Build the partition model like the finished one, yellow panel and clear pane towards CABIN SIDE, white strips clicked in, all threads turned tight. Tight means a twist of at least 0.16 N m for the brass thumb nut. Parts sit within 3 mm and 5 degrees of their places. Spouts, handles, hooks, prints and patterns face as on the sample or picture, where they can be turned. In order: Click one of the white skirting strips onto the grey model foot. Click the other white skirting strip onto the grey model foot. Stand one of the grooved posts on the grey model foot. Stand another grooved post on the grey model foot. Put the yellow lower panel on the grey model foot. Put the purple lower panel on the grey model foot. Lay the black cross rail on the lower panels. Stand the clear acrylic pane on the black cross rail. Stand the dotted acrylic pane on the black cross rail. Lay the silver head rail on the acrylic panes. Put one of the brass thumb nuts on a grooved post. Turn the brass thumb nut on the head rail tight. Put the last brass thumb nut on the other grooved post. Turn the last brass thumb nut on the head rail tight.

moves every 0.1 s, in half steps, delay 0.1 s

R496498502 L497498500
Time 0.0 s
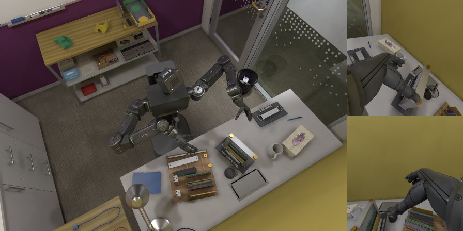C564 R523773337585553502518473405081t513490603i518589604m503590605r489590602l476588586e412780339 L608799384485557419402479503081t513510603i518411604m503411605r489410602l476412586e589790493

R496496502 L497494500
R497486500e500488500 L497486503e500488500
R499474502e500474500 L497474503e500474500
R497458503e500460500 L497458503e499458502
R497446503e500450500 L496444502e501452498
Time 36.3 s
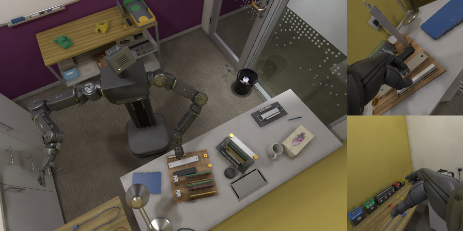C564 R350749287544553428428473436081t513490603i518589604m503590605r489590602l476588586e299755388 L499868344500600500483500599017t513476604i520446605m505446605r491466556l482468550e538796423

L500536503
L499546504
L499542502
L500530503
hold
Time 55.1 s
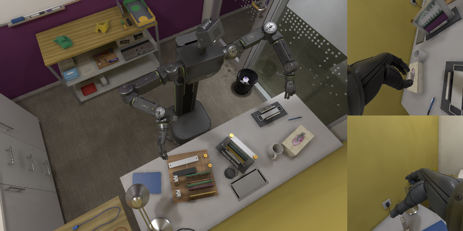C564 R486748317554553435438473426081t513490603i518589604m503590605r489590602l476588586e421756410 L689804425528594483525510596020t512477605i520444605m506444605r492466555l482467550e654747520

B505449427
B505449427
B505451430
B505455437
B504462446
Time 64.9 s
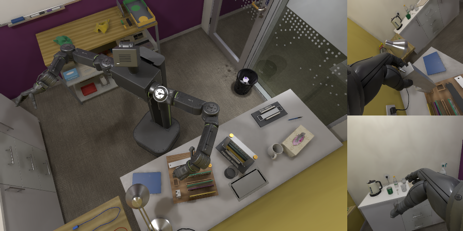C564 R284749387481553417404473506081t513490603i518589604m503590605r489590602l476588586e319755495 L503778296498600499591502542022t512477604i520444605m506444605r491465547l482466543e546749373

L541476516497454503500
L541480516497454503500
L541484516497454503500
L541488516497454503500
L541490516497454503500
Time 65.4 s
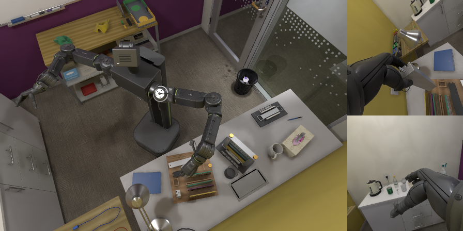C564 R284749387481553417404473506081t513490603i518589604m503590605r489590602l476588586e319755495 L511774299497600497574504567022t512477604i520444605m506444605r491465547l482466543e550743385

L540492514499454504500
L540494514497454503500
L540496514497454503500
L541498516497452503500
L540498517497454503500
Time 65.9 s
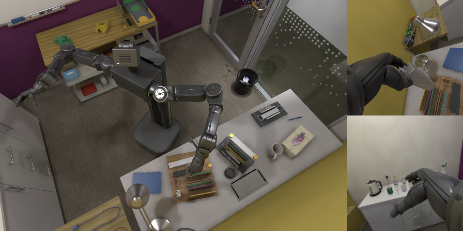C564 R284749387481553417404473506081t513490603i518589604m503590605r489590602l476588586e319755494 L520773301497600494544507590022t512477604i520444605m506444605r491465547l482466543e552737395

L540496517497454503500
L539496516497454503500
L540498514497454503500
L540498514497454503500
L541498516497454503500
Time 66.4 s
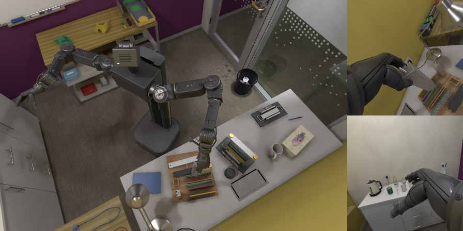C564 R284749387481553417404473506081t513490603i518589604m503590605r489590602l476588586e319755494 L528773304497600491515509599022t512477604i520444605m506444605r491465547l482466543e550729403

L541498516497454503500e475448521
L541498516499452502500e475450515
L540498514499452502500e483466512
L540496514497454503500e494488511
L540498514497454503500e502504510
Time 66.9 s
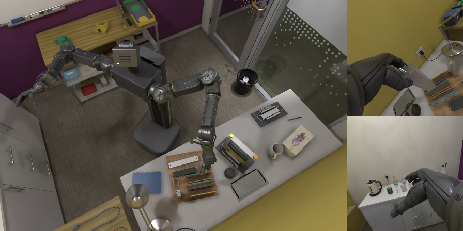C564 R284749387481553417404473506081t513490603i518589604m503590605r489590602l476588586e319756494 L537773307498599489477510597022t512477604i520444605m506444605r491465547l482466543e546720408

L540498514497454503500t505466484r500499499l500499499e506512508
L538498513497456503500e503506503
L532498511499464502500
L524498509499472502500
hold
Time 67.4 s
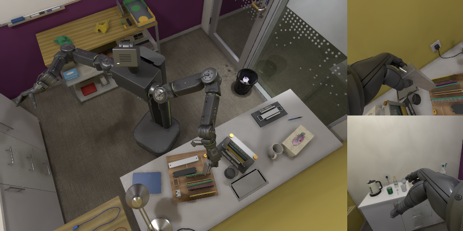C564 R284749387481553417404473506081t513490603i518589604m503590605r489590602l476588586e319755494 L545773309500599487449511585022t513477604i520443605m506444605r491464547l482465542e546721409

L506498505
hold
L502498504500498500500
hold
hold
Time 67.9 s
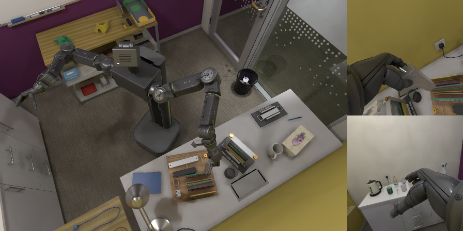C564 R284749387481553417404473506081t513490603i518589604m503590605r489590602l476588586e319755494 L546773310500599487445511583022t513477604i520443605m506444605r491464547l482465542e546720409

hold
B498501503
B493506514
B485511528
B478517543
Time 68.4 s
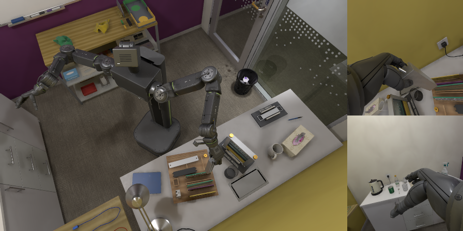C564 R285749385482553417404474504081t513490603i518589604m503590605r489590602l476588586e320755493 L549772312501599487443511581022t513477604i520443605m506444605r491464547l482465542e548720411

B471521555
B466525564
B462527570
B461528573
B461527573
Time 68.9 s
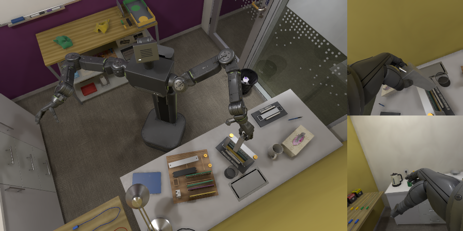C564 R327748359502553415405473481081t513490603i518589604m503590605r489590602l476588586e332755475 L600773350503599487425511566022t513477604i520443605m506444605r491464547l482465542e572720442

B463526570
B467524563
B472520553
B479516540
B486511527
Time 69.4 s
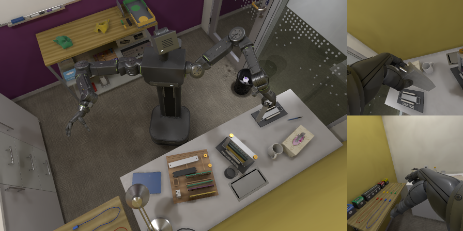C564 R372748345521553418412473460081t513490603i518589604m503590605r489590602l476588586e350755456 L640773399506599488412511547022t513477604i520443605m506444605r491464547l482465542e591720483

B494505512
hold
hold
hold
hold
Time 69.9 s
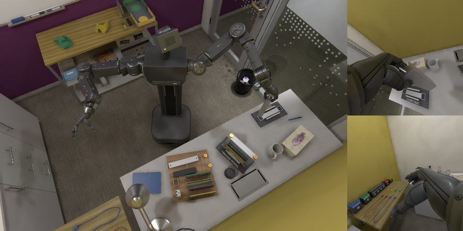C564 R377749342524553419414474457081t513490603i518589604m503590605r489590602l476588586e354755453 L643772405507599489411511544022t513477604i520443605m506444605r491464547l482465542e594720492

hold
hold
hold
hold
L505498507498492499500
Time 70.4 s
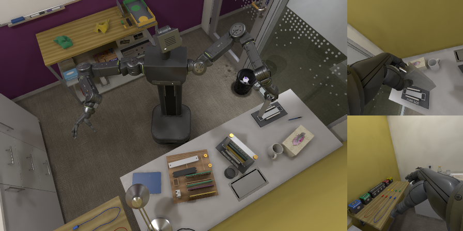C564 R377748343524553419414473457081t513490603i518589604m503590605r489590602l476588586e354755453 L644773406507599489411511544022t513477604i520443605m506444605r491464547l482465542e594720492

L513498513498484499500
L525498523497472497500
L534498528497464497500
L539500532497458497500
L539502532497456497500
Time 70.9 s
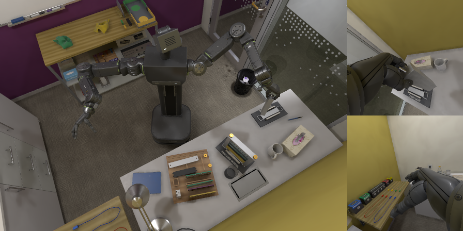C564 R377749343524553419414473457081t513490603i518589604m503590605r489590602l476588586e354755453 L648773409510599489405512528022t513477604i520443605m506444605r491464547l482465542e594719491

L539506532498454496500
L540510533497454495500
L540514533497454495500
L540520533495454496500
L539526532497456497500
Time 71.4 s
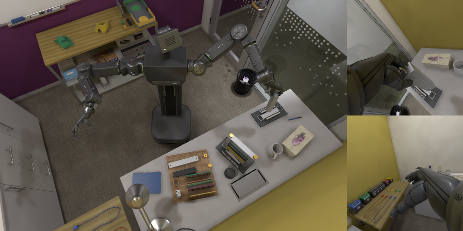C564 R377749343524553419414473457081t513490603i518589604m503590605r489590602l476588586e354755453 L656775415515598491401515496022t513477604i520443605m506444605r491464547l482465542e595718487

L537536530497456497500
L537552530498458496500
L536570529498460496500
L527590524497468497500
L519604518498476499500
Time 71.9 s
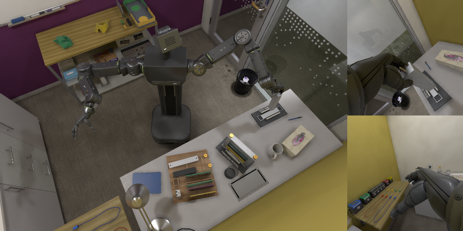C564 R377749343524553419414473457081t513490603i518589604m503590605r489590602l476588586e354755453 L665785422520598494408516466022t513477604i520443605m506444605r491464547l482465542e599721481

L510610510
L503612505
L499612504
L497612503
L497612503
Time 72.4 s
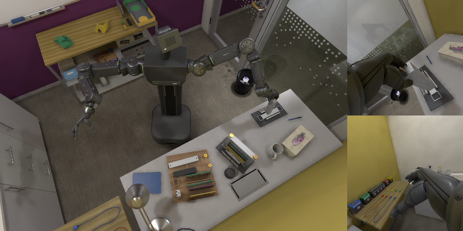C564 R377749343524553419414473457081t513490603i518589604m503590605r489590602l476588586e354755453 L667809423520598495411516458022t513477604i520443606m506444605r491464547l482465542e606729474

L497608503
L497594503
L497574503
L497546503
hold
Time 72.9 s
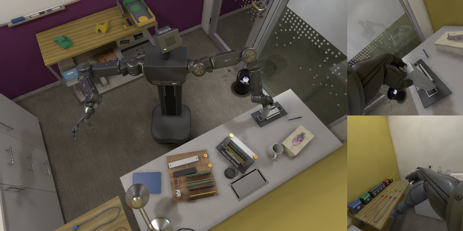C564 R377749343524553419414473457081t513490603i518589604m503590605r489590602l476588586e354755453 L667829423520598495411517458022t513477604i520443605m506444605r491464547l482465542e610740466

hold
hold
hold
Lt506466484m498519491
Ll501502502
hold
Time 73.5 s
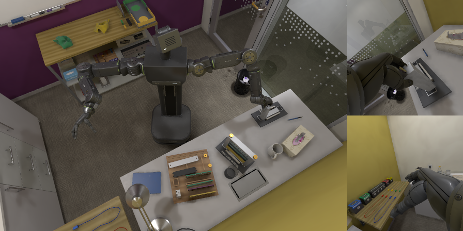C564 R377749343524553419414473457081t513490603i518589604m503590605r489590602l476588586e354755453 L666831423520598495411517458022t513477604i520443606m506444605r491464547l482465542e611741465

Lt504466484i498518494m498518492l501502502
Lt503466484l501502502
Lt502466484
hold
hold
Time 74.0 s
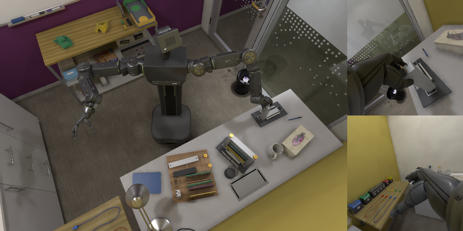C564 R377749343524553419414473457081t513490603i518589604m503590605r489590602l476588586e354755453 L666831423520598495411517458016t514474604i522441606m502451603r491464547l483468545e611741465

hold
hold
hold
L497498503498496496500
L496498505496490492500
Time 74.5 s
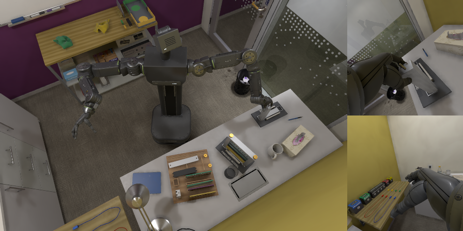C564 R377749343524553419414473457081t513490603i518589604m503590605r489590602l476588586e354755453 L666831423520598495411517458013t513472603i523439606m502454602r491464547l483468545e611741465

L494500508495486491500
L494500508493484489500
L494500508495486491500
L496502507
L498502506
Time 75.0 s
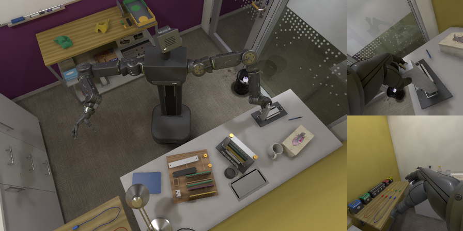C564 R377749343524553419414473457081t513490603i518589604m503590605r489590602l476588586e354755453 L666831424527596494416520450013t513472603i523439606m502454602r491464547l483468545e611742464

L499502504
L499502502500498500500
L499500502
hold
hold
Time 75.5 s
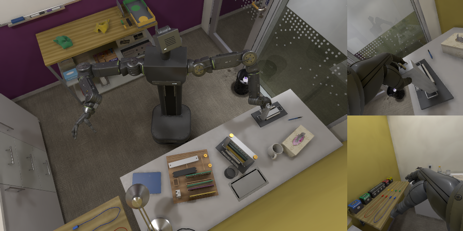C564 R377749343524553419414473457081t513490603i518589604m503590605r489590602l476588586e354755453 L666832424528596495417521448013t513472603i524439606m502454602r491464547l483468545e611743464

L496506507501498498500
L495516509501496498500
L495520509501496498500
L496518505
L499512504
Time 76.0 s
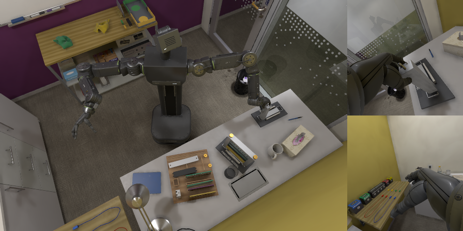C564 R377749343524553419414473457081t513490603i518589604m503590605r489590602l476588586e354755453 L665835425529596496418522447013t513472603i524439606m502454602r491464547l483468545e612745463

L497508503
L492504506
L484502510
L484500513502500501500
L491500511502500504500
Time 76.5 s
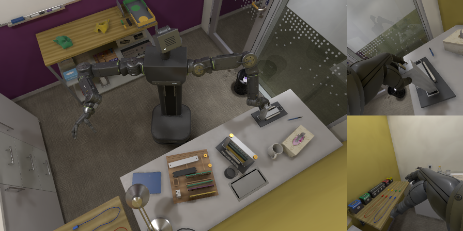C564 R377749343524553419414473457081t513490603i518589604m503590605r489590602l476588586e354755453 L665836426529596496418522447013t513472603i524439606m502454602r491464547l483468545e612745462

L506498508501500511500
L523498503502500520500
L533500501503500525500
L537502499504500527500
L530506498504500521500
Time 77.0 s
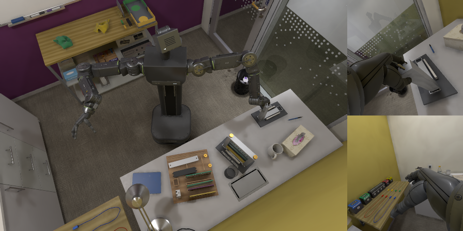C564 R377749343524553419414473457081t513490603i518589604m503590605r489590602l476588586e354755453 L666836427520598497417516447013t513471603i524439606m502454602r491464547l483468545e612744463

L521510499
L511512499501500508500
hold
hold
hold
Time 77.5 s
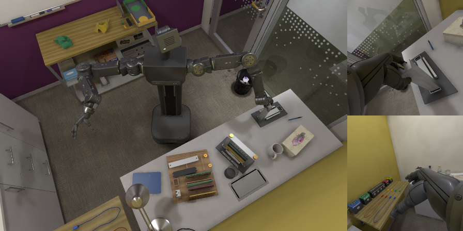C564 R377749343524553419414474457081t513490603i518589604m503590605r489590602l476588586e354755453 L669836427511599499416509447012t513471602i524438606m502455601r491464547l483468545e612746462

hold
L502498501
L500486503503500500500
L496478499502500494500
L488478496503500490500
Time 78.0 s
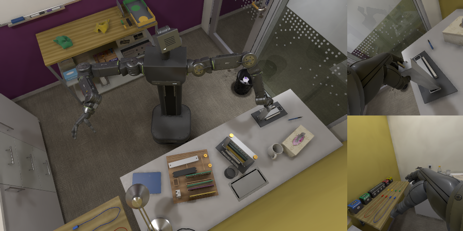C564 R377749343524553419414473457081t513490603i518589604m503590605r489590602l476588586e354756453 L670836427510599499416508447006t513467601i523441606m503457600r491464547l483468545e612746462

L481484492503500487500
L479490494503500484500
L481496492503500484500
L484500492503500487500
L487508494502500491500
